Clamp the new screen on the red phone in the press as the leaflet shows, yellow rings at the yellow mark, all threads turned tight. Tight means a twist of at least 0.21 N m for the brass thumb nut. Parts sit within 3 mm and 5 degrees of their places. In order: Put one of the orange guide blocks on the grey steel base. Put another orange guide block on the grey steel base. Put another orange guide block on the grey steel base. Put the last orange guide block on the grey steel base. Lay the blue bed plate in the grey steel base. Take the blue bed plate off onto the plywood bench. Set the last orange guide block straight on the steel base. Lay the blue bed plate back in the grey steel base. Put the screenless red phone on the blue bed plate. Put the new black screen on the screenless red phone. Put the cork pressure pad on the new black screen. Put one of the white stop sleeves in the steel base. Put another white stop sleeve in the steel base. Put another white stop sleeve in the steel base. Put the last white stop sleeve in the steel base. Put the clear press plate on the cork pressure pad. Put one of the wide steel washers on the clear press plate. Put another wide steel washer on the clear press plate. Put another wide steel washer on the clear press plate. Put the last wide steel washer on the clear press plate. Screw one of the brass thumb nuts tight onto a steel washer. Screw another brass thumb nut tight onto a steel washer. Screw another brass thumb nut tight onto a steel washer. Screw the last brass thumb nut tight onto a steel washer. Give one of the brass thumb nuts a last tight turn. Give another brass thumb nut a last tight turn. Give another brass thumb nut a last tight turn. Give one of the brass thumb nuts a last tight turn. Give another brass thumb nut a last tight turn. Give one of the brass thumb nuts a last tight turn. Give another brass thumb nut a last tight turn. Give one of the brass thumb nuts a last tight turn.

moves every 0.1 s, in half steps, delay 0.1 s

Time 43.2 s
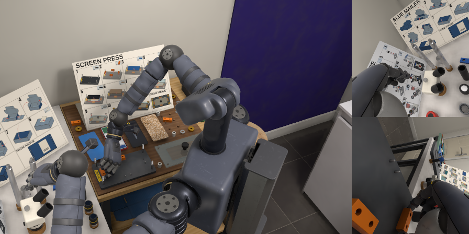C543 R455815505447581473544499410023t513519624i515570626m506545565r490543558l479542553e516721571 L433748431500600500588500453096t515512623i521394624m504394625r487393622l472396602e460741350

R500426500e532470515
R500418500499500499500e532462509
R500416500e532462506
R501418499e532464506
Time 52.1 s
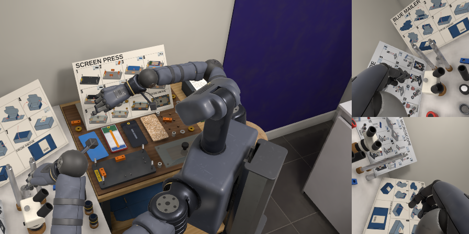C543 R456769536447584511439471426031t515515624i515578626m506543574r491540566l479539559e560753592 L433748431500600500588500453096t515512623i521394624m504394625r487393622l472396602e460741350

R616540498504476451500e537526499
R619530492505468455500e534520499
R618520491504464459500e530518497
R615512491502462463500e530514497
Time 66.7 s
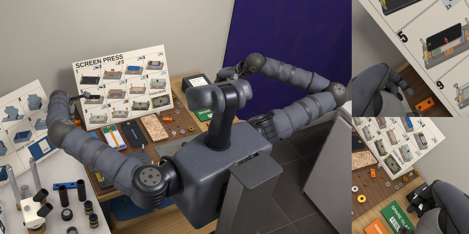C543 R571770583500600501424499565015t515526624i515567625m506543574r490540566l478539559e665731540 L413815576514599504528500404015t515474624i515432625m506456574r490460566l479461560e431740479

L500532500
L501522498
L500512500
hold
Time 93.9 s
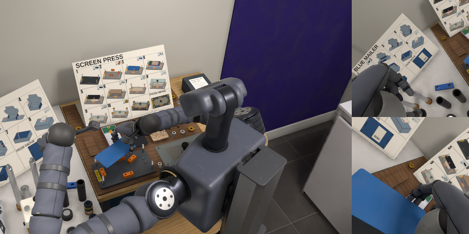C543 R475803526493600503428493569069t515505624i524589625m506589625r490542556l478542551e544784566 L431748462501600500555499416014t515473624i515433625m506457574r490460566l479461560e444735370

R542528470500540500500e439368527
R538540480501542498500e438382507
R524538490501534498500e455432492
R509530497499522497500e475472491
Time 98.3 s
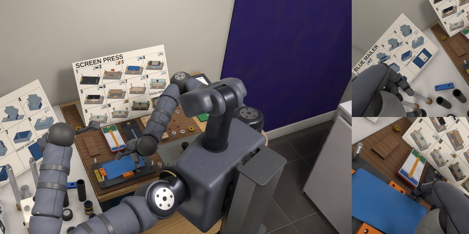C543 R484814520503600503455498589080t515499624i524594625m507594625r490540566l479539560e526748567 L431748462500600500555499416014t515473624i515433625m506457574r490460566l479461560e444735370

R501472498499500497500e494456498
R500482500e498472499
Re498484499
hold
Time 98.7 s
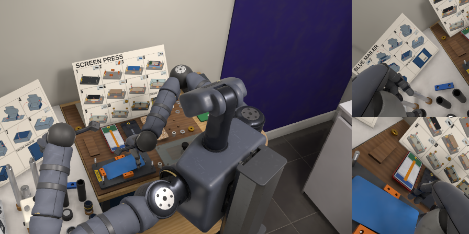C543 R484809520504600503455499589080t515499624i524594625m507594625r490540566l479539560e526741566 L431748462501600500555499416014t515473624i515433625m506457574r490460566l479461560e444734370

hold
hold
R498498499500490500500t500509500i500491500m500492500
R497498498499480502500t500514500i500487500m500488500
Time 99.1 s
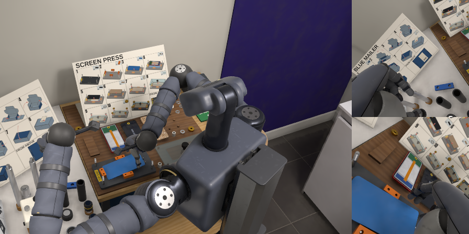C543 R483809519504600503453499588077t516501624i524592625m507592625r490540566l479539560e526741566 L431748462501600500555499416014t515473624i515433625m506457574r490460566l479461560e444734369

R497498498499468502500t499513500i500487500m500488500
R495498497499458502500t500504500i500499500m500499500
R492496497499448502500t500508500i499497500m500497500r500500498l500501498
R491496496499442502500t500499500i500499500m500499500r499500500l500501500
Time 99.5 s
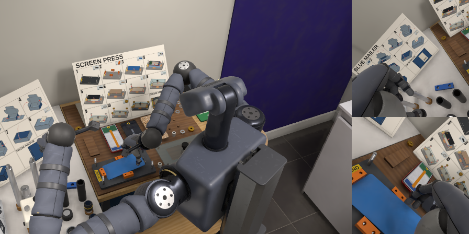C543 R482809519502600503429499570056t515513624i524583625m507584625r490540566l479539559e531738570 L431748462501600500555499416014t515473624i515433625m506457574r490460566l479461560e444734369

R492496494499438502500t500506500i500494500m500495500r500500499l500500499e543476529
R492496494497438501500t500499500i500498500m500498500r500500501l500500501e546474528
R489494495497438501500t500506500i500498500m500498500
R489494495497438501500t500498500i500501500
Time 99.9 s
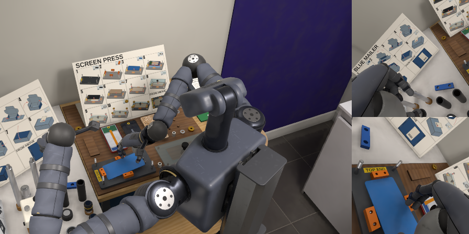C543 R480808518501600503405500531048t515516624i524578625m507580625r490540566l479539559e540733576 L431747462500600500555499416014t515473624i515433625m506457574r490460566l479461560e444734370

R491496496497438501500
R491498496497438501500t500497500e538478516
R489498495497440501500
R489496495497440498500
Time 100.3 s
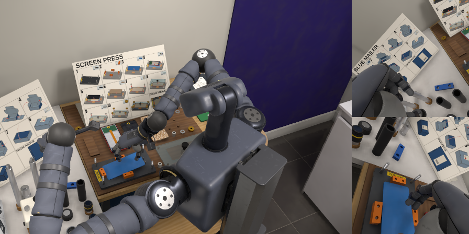C543 R478808516499600502401500485050t515515624i524579625m507579625r490540566l479539560e547729580 L431748462500600500555499416014t515473624i515433625m506457574r490460566l479461560e444735370

R491496496497444498500
R491496496497452501500e494452484
R493496496497464501500e489460483
R495496497500476500500e490472486
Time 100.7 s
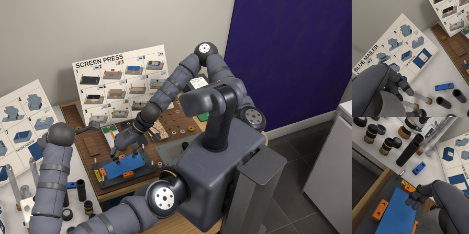C543 R476807515500600500413500451050t515514624i524579625m507579625r490540566l479539560e547720577 L431748462500600500555499416014t515473624i515433625m506457574r490460566l479461560e444734370

R498498499500488500500
R499500502
hold
hold
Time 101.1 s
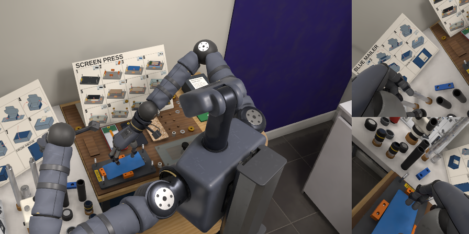C543 R475807515500600500415500447050t515514624i524579625m507579625r490540566l479539560e546718576 L431748462501600500555499416014t515473624i515433625m506457574r490460566l479461560e444735370

R507524504
R512544508498504499500
R510540507
R503522502
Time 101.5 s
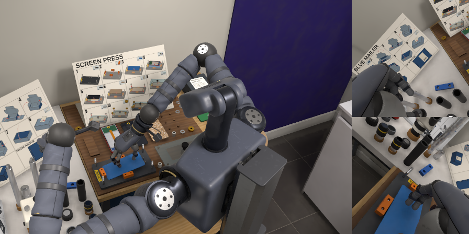C543 R477813516500600499415500448050t515514624i524579625m507579625r490540566l479539560e547724578 L431748462501600500555499416014t515473624i515433625m506457574r490460566l479461560e444735370

R500510500
R500506500
R498506499500502500500m500501500
R494506498500504500500
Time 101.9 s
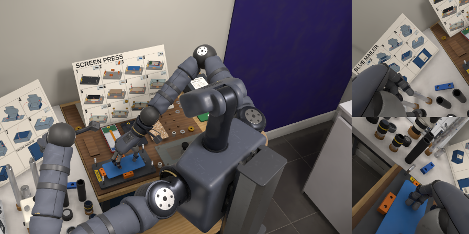C543 R477814516500600500414500449050t515513624i524579625m506578625r490540566l479539560e546726578 L431748462500600500555500416014t515473624i515433625m506457574r490460566l479461560e444735370

R492506497500506500500m500502501
R492506497500506500500
R492506497500506500500t500504500
R492506497500506500500
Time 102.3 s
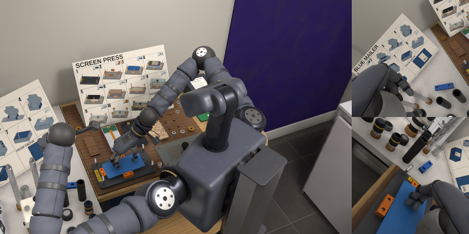C543 R475814516500600500412500452052t515511624i524579625m506578625r490540566l479539560e545727578 L432748462500600500555499416014t515473624i515433625m506457574r490460566l479461560e444735370

R491506496500506500500t500505500m500502501
R492506497m500503501
R496506499497502501500t501506500
R500508500
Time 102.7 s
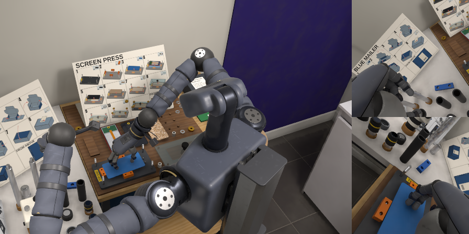C543 R474814515500600500411500455052t514512624i524579625m506580626r490540566l479539560e545728578 L431748462500600500555499416014t515473624i515433625m506457574r490460566l479461560e444735370

R502508501500502500500t501506500
R503508499
R502510501t501504500m499500499
R502510504m499499499
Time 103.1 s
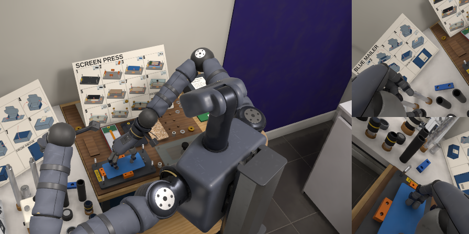C543 R474814515500600500410501456050t515515624i524579625m506581626r490540566l479539560e545729578 L431748462500600500555499416014t515473624i515433625m506457574r490460566l479461560e444735370

R501510506
R498510503m500498500
Rt502501501
R497510501
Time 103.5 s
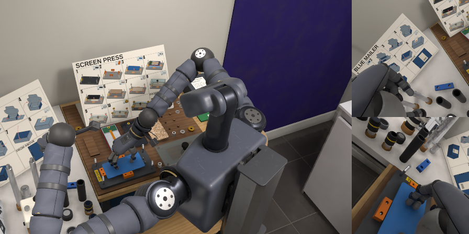C543 R474814515501600500410501456049t515516624i524579625m506580625r490540566l479539560e545729578 L432747462500600500555499416014t515473624i515433625m506457574r490460566l479461560e444735370

R500512500m501499500
R503512499t502502500
R504508501t502502500
R501502503
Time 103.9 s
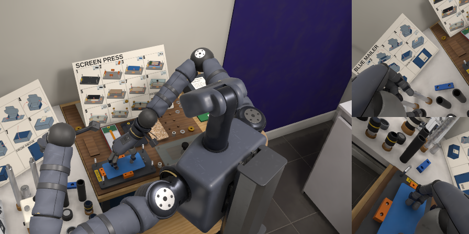C543 R475814515501600501410501456048t515516625i524579625m507579625r490540566l479539560e544729578 L432748462500600500555499416014t515473624i515433625m506457574r490460566l479461560e444735370

R501492503t501500500m500500501
R499480502e506480499
R500468500t499499500e507470497
R501466498t499498500e506466494
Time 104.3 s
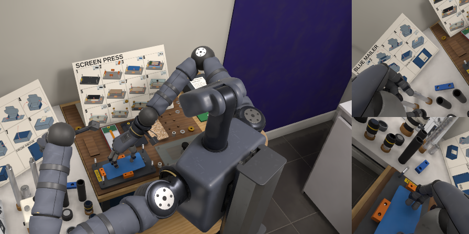C543 R474810515500600500410500456048t516516625i524579625m507579626r490540566l479539560e545725578 L431748462501600500555499416014t515473624i515433625m506457574r490460566l479461560e444734370

R501478498m500500499e503478495
Rt499499500e501492498
hold
hold
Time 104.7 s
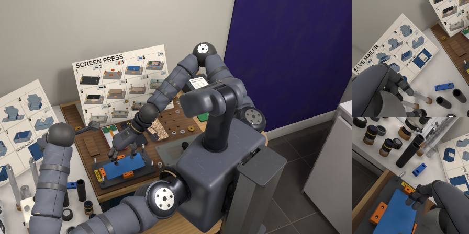C543 R474807515500600500410500456049t515515625i524579625m507579625r490540566l479539560e546722577 L431748462500600500555499416014t515473624i515433625m506457574r490460566l479461560e444735370

R498528503499498502500
R497552505
R497546505500498500500
R499524502
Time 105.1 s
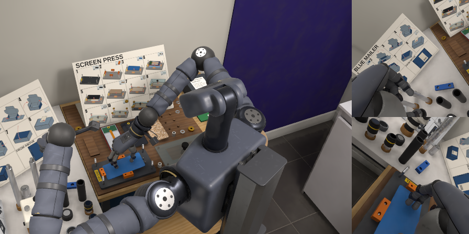C543 R474814515500600499411499454050t515514625i524579625m507579625r490540566l479539560e545728578 L431747462500600500555499416014t515473624i515433625m506457574r490460566l479461560e444735370

R501520503
R502520504m500501501
R502520504t500501500
R502520504497502501500
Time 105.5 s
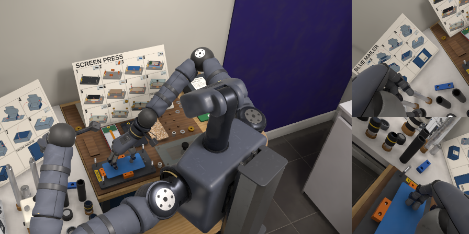C543 R474814515500600501411500454050t515513624i524579625m506579625r490540566l479539560e544728578 L432748462500600500555500416014t515473624i515433625m506457574r490460566l479461560e444735370

R503520502
R505520503t501502500
hold
R502522504m500501501
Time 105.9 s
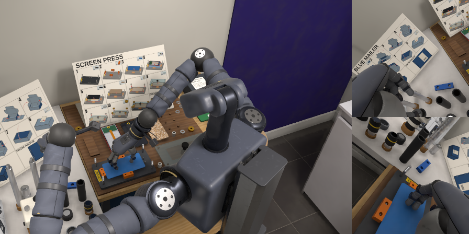C543 R474814515500600500411500455050t514514624i524579625m506579625r490540566l479539560e544728578 L432748462500600500555500416014t515473624i515433625m506457574r490460566l479461560e444735370

R502522504t502501501
R503522507t503502501
R500522507m500501500
hold
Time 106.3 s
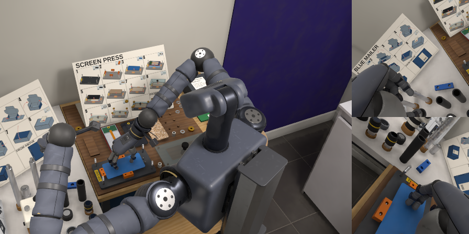C543 R474814515500600500411500455050t514514624i524579625m506579626r490540566l479539560e544728578 L432747462500600500555500416014t515473624i515433625m506457574r490460566l479461560e444735370

R499524504t503501501
R501524503497502501500
R503524502t503502501
Rt504502501
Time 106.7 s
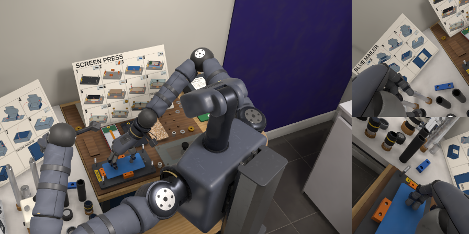C543 R474814515500600501410501456051t514514624i524579625m506579625r490540566l479539560e544728578 L432747462500600500555500416014t515473624i515433625m506457574r490460566l479461560e444735370

R504526505
R504524508t505502501
R504520508t505503501
R503516507t505502501
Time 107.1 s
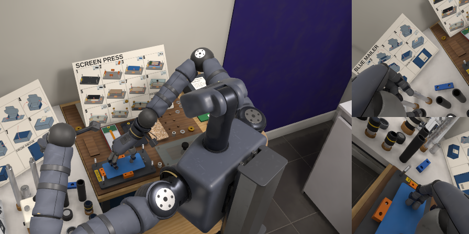C543 R474814515501600501410501456050t514515624i524579625m506580625r490540566l479539560e544728578 L432747462500600500555500416014t515473624i515433625m506457574r490460566l479461560e444735370

R502506504
R502494504
R501480503
R500468500t500499500m500499500
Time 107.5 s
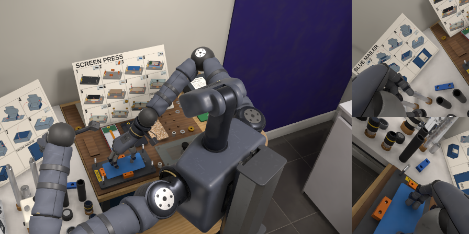C543 R474812516501600500410500456048t518516625i524579625m506580626r490540566l479539560e546727578 L431748463501600500555499416014t515473624i515433625m506457574r490460566l479461560e444735370

R501476498t497498499e506480499
Re501488498
hold
hold
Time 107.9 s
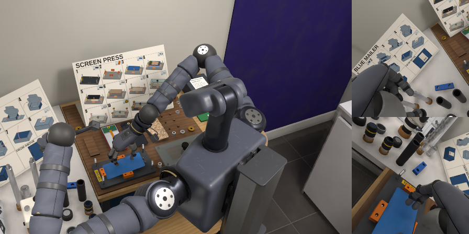C543 R474809516500600499410500456050t516515624i524579625m506580626r490540566l479539560e546724578 L431748462500600500555499416014t515473624i515433625m506457574r490460566l479461560e444735370

R511514502502498501500t499500500
R518526505
R514526504
R506518502
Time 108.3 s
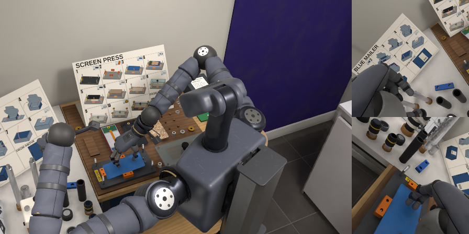C543 R477813516499600500411500455050t515514624i524579625m506580626r490540566l479539560e548728579 L431747462500600500555499416014t515473624i515433625m506457574r490460566l479461560e444735370

R500510500
R500508500
R498508499
R496508499t501500500
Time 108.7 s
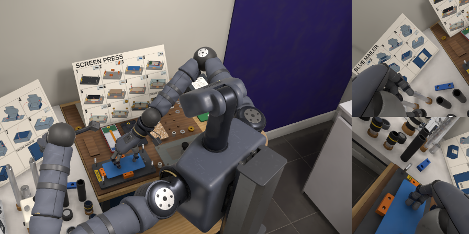C543 R477814516499600500411500455050t514514624i524579625m506579625r490540566l479539560e547729579 L431747462500600500555499416014t515473624i515433625m506457574r490460566l479461560e444735370

R493506500
R491506499t501502500
R489506498m500502500
R491506499t501504500
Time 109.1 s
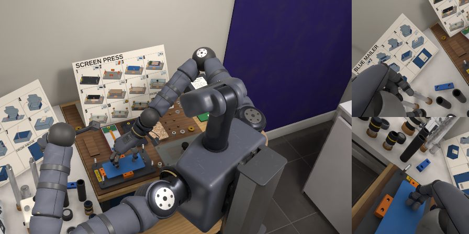C543 R475814516500600500411500455052t515511624i524579625m506578625r490540566l479539560e546728579 L431748462500600500555499416014t515473624i515433625m506457574r490460566l479461560e444735370

R491506499
R491506499t501505500
R496508499t500506500
R500508500500502500500
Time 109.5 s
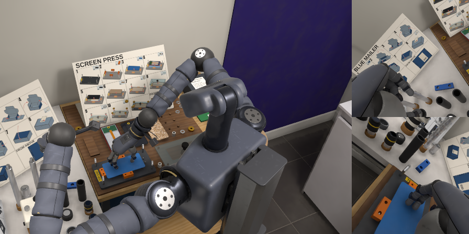C543 R474814515500600500411500455053t515512624i524579625m506579625r490540566l479539560e545728578 L431748462500600500555499416014t515473624i515433625m506457574r490460566l479461560e444735370

R503508499t500507500m500502501
R503508499m500501501
R503510502
hold
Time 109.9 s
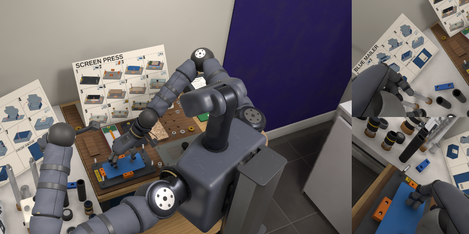C543 R474814515500600501410500456050t514515624i524579625m506581626r490540566l479539560e545729578 L432747462500600500555499416014t515473624i515433625m506457574r490460566l479461560e444735370

R501510503
R498510503m500499500
R496510502
R497512501t501503500m500499500
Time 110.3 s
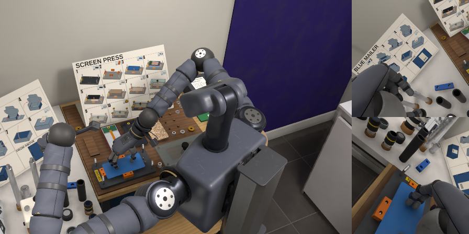C543 R474814515500600501410500456050t515515624i524579625m506580626r490540566l479539560e545729578 L432747462500600500555500416014t515473624i515433625m506457574r490460566l479461560e444735370

Rm500499500
R500512500
R502508501
R502502501
R500492500t502504500
